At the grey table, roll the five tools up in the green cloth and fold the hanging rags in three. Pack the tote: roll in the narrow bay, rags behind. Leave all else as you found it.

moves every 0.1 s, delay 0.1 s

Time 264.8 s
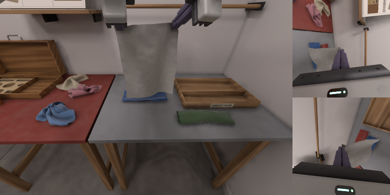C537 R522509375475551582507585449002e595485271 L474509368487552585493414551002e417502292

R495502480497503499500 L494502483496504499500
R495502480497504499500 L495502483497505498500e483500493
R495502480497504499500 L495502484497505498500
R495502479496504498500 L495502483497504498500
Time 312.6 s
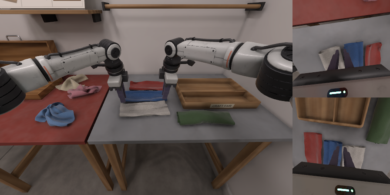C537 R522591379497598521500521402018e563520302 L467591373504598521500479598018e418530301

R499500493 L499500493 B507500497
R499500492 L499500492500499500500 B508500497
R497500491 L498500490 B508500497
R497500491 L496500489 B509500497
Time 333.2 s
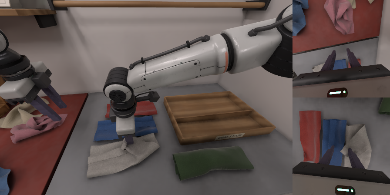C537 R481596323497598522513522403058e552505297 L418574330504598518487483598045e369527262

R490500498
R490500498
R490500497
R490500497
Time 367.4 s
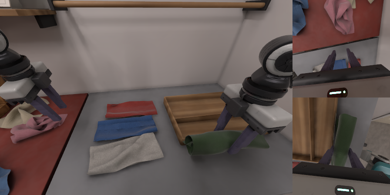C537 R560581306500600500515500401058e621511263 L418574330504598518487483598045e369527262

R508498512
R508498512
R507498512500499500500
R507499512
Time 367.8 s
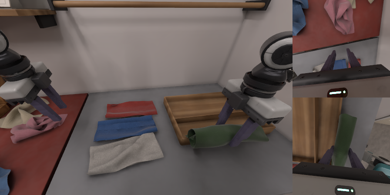C537 R564580312500600500515500401058e621512264 L418574330504598518487483598045e369527262

R507499512
R507499512
R507500513
R506500513
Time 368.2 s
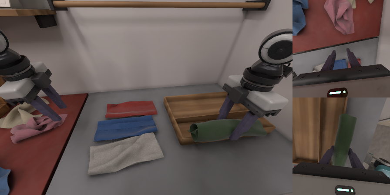C537 R566580317499600500516500401058e620512265 L418574330504598518487483598045e369527262

R506500513e497497503
R506500513
R506499513501500500500
R506500513
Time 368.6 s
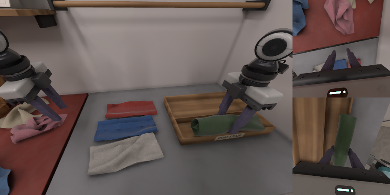C537 R569580323499600500515500401058e619512266 L418574330504598518487483598045e369527262

R505500513
R505501513
R505501512
R504501511
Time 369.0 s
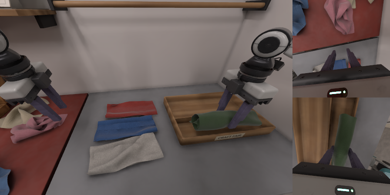C537 R572581329499600500516500401058e617512269 L418574330504598518487483598045e369527262

R502500508500499500500
R502500506
hold
hold
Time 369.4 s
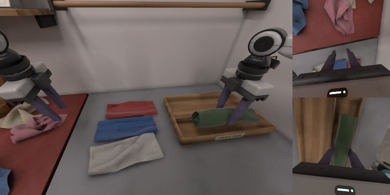C537 R573581332499600500516500401058e616513271 L418574330504598518487483598045e369527262

hold
hold
hold
hold
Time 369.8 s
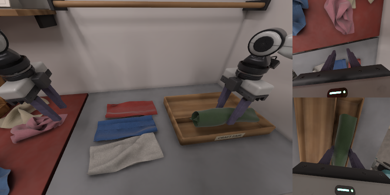C537 R573581332499600500516500401058e616513271 L418574330504598518487483598045e369527262

hold
hold
hold
R501505501
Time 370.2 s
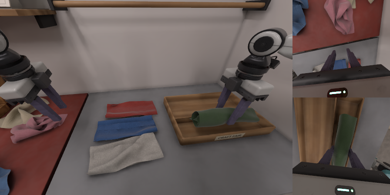C537 R573581332499600500516500401058e616513271 L418574330504598518487483598045e369527262

R502510502500501499500
R502512502
R501512501e499500501
R501512501
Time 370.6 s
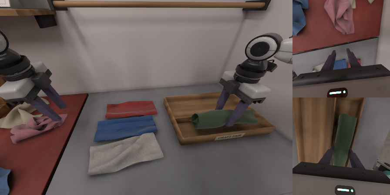C537 R574585333500600500516500401058e616514271 L418574330504598518487483598045e369527262

R501511500
R500512500
R500511500
R500507500
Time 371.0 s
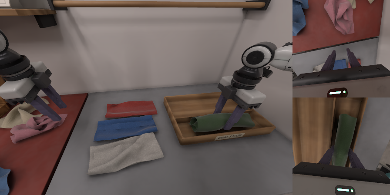C537 R574590333500600500516500401058e616515272 L418574330504598518487483598045e369527262

hold
hold
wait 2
R500500500
R500501501
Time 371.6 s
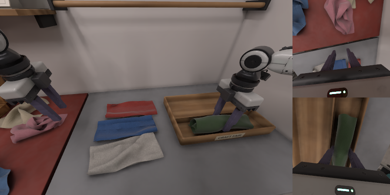C537 R574592333500600500516500401058e617516272 L418574330504598518487483598045e369527262

R500503501
R500504501
R500505501
R500505501
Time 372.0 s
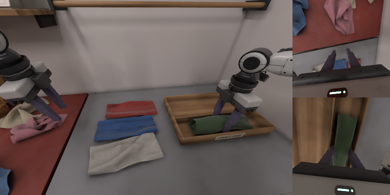C537 R574594334500600500516500401058e616516272 L418574330504598518487483598045e369527262

R500504501
R500504500
R500504500
R500503500
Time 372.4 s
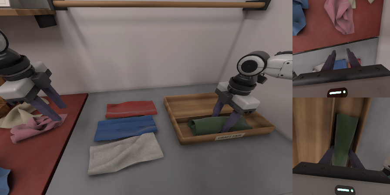C537 R574596334500600500516500401058e616517273 L418574330504598518487483598045e369527262

R500502500
hold
R500501500
hold
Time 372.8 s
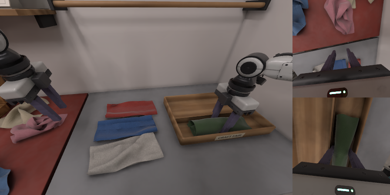C537 R574597334500600500516500401058e616518273 L418574330504598518487483598045e369527262

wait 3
R500500499
hold
R500501499500500501500
R500501499500501501508
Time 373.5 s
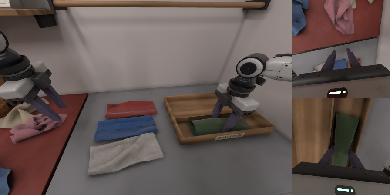C537 R574597334500600500516500401058e616518273 L418574330504598518487483598045e369527262

hold
R500500499
hold
hold
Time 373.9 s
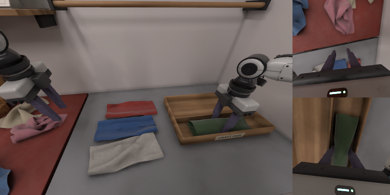C537 R574597333499600500515500401058e617518273 L418574330504598518487483598045e369527262

hold
hold
hold
hold
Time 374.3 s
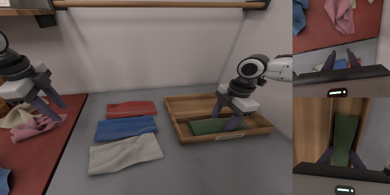C537 R574597333499600500515500401066e617518272 L418574330504598518487483598045e369527262

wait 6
R500498500
R500496500
R500493500
R500492500
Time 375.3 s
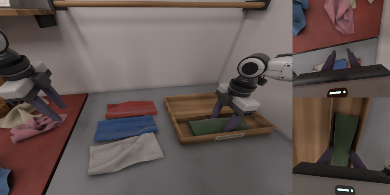C537 R574597333499600500515500401066e617518272 L418574330504598518487483598045e369527262

R500491500
R500491500
R500491500
R500491500
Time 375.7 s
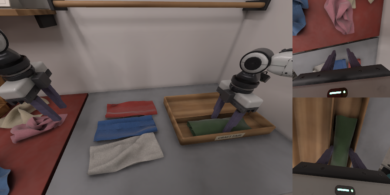C537 R574593333499600500515500401066e617517272 L418574330504598518487483598045e369527262

R500492500
R500493500e498494500
R500495500
R500496500
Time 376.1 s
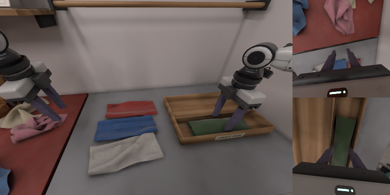C537 R574589333499600500515500401066e617515271 L418574330504598518487483598045e369527262

hold
hold
hold
R498494500500500500505 L504501497
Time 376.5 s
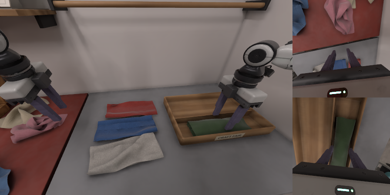C537 R574588333499600500515500401066e617515271 L418574330504598518487483598045e369527262

R495487499500500499507 L509501494499500500500
R489483496500499499500 L513501491498499500500
R483483494500499500497 L515502489497499500500
R479487492 L516502488497499500500
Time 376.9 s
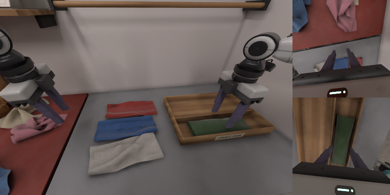C537 R571583332500600500516500401073e616513272 L422575327504599516486485598045e369527263

R476491491500499500500 L516502488497499500497
R475494490499498500496e491491505 L516503487498500500497
R474495489e490490506 L515503487498500500497e504495503
R474497489500499500497 L515503487497499501497
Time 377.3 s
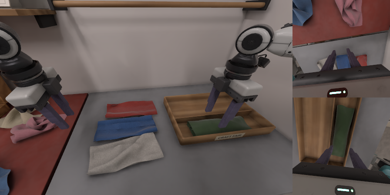C537 R559578327500600500517500401069e611508274 L430576321504599512485488598042e371525266

R474498490 L515503486497499501500
R474499490500499500497 L515504486498499500500
R474500490500498500500 L514504486498499500500
R475501490500499501497 L514504486497499501500
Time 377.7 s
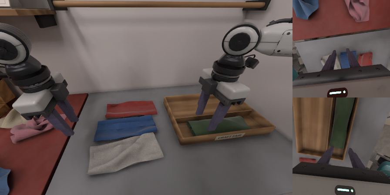C537 R549578323501600500519500402063e608506277 L436577316502600509484491598042e373524268

R474502489499499501500e487493507 L515504486497499501500
R474503489499499500497 L515505487498498500500
R474503490500499500500 L514505487498499500500
R474504490500499501497 L514505487498499500500
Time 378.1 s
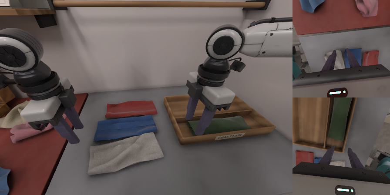C537 R536579318501600500520500402057e600503281 L443579309501600505482495598042e376523272

R475504489 L515505487498499500500
R475505489500499500497 L515505487498499500500
R474505490e482494509 L516505487498499500500
R474506491500500501497e481494508 L515506488498499500500
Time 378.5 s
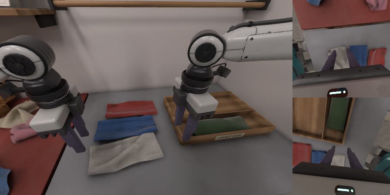C537 R526581314501600500522500402051e595502285 L449581304501600503480497598042e378523275

R475507491500500501500 L515507488498499500500
R476509491500499500497 L514508488498499500500
R476510492 L514509489499499500500
R477513492500499500497 L513512490
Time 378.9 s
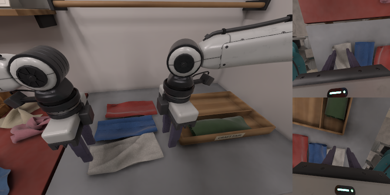C537 R515584310501600500522500403045e586501289 L455585299500600500478500598042e382523279

R478515493 L511514492500499500500
R481515494500499501500e483503507 L508515494
R485514495e485502505 L506514495500499499500e503502503
R489511496 L504511497
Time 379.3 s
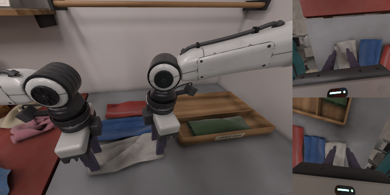C537 R505591307500600500524500403042e576502293 L460592295500600500477500597042e386525283

R491508498 L503507498
R495505499 L502504499
hold
L500500500
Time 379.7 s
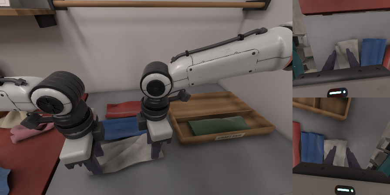C537 R503594306500600500524500403042e573503294 L461594295500600500477500597042e386525283

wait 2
R500502500 L500503500
R500505500 L500505500
R500507500 L500506500499499501500
R500507500 L500507500
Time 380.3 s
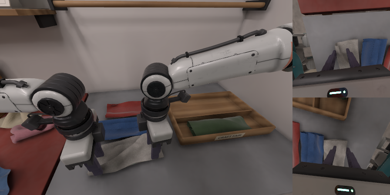C537 R503595306500600500524500403042e573504295 L461595295501600501477500597042e386526283

R501506500 L500507501
R501505500 L499506501
R500503500 L499503500
R500502500
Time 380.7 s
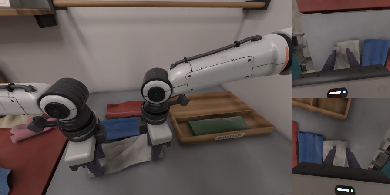C537 R503598306500600500524500403042e573505295 L460598295500600500476500597042e386527284

L500500500
hold
hold
R500502501 L500503500
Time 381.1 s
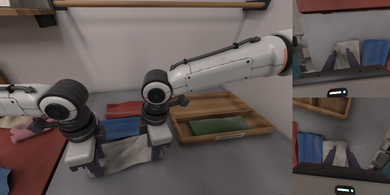C537 R503598306500600500524500403042e573506295 L460598295500600500476500597042e386527284

R500503501 L500506500
R500503500 L500507500
R500503499 L500506500500500500497
R500503500500500500497 L500506500500500500496
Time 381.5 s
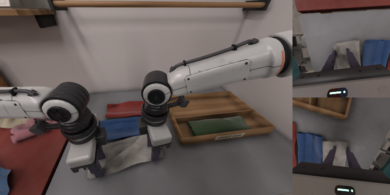C536 R503599306500600500524500403042e573506296 L460600295500600500476500597042e386528284

R500502500500500500496 L500506500500500500509
R500501500500500500509 L500505500
L500504500
L500503500
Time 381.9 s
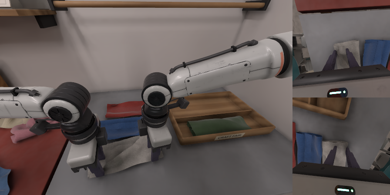C536 R503600306500600500524500403038e573506296 L460600295499600500476500597041e387528285

R499501500500500500497 L500503500500500499496
R499502501 L500503501
R499502502 L499503502500500500493
R499502503499500500493 L499503502500500500504
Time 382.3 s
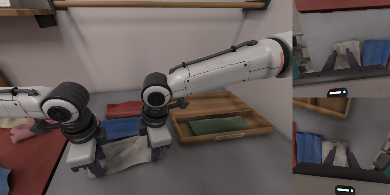C536 R503600306500600501523501403041e573506296 L460599295500600499476501597041e386528284

R499502503499500500493 L499503503
R500502503 L499503503500500500494
R500502503500500500494 L499503503
R499502503 L499503503
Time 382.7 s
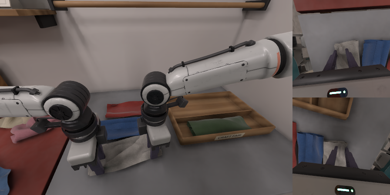C536 R503600308500600500523500403025e572507296 L460600296500600499476501597036e386529284

R499503503500500500496 L499503503501500500504
L499504504
R500503503500500500495 L498504503500500500493
R500503504 L498503503
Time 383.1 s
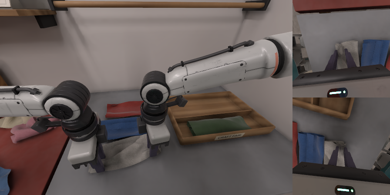C536 R502600308500600500523500403017e572507297 L460600297500600500476500597029e386529284

R500502503500500500496 L498503503
R500502503 L498503504500500500504
R500503503500500499496 L499504503500500500504
R500503504 L499504503500500500504
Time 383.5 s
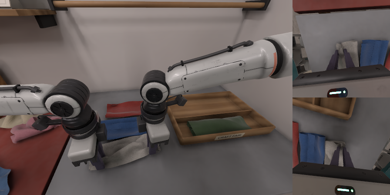C536 R502600309500600500523500403010e572507297 L460599298500600499476501597023e386529284

R500503504500500500497 L498503503
R500503504 L498503504
R500503503500500500497 L498504504
R500503503
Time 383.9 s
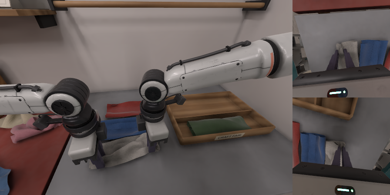C536 R502600310500600500523500403005e572508297 L460599299501600499476501597023e386529284

L499503502500500501504
hold
R501503502500500500497 L499504501500500500504
R501502502500500500504
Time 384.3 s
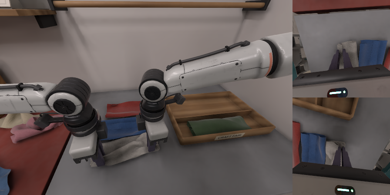C536 R502600311500600500523500403004e571508297 L460599300500600499476501597011e386529284

L499504501500500500504
hold
L498504501500500501504
hold
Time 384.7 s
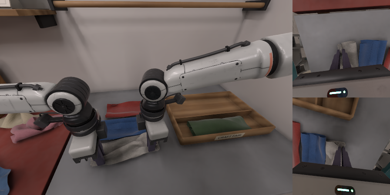C536 R502599311500600500523500403005e572508297 L460599300500600499476501597008e386529284

L499505501501500501504
hold
L498504500500500500500
hold
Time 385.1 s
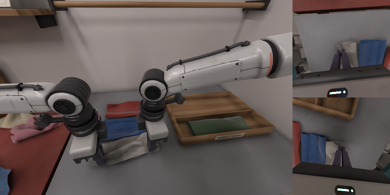C536 R502600311500600500523500403005e572508297 L460599300500600500476500597008e386529284

hold
R501499501 L499502501
R500496502 L499498501
R500492502 L498493501500500501504
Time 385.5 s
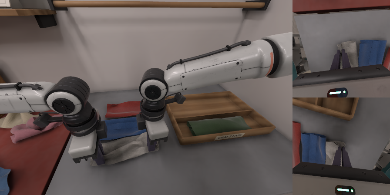C537 R502599311500600500523500403005e572508297 L460599300500600499476501597007e386529284

R500488501 L499489501
R500486501 L500487501500500500504
R500486502500500499500 L500487502
R501487502 L500487503
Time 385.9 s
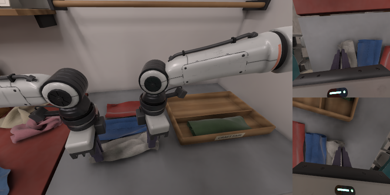C537 R502594311500600500523500403005e572506296 L459594300500600500476500597005e386527284

R501487502 L501487503
R501487502 L501487503500501500500
R502488502e502492496 L502487503501501499500
R503488502500501500500 L503488504501501499500
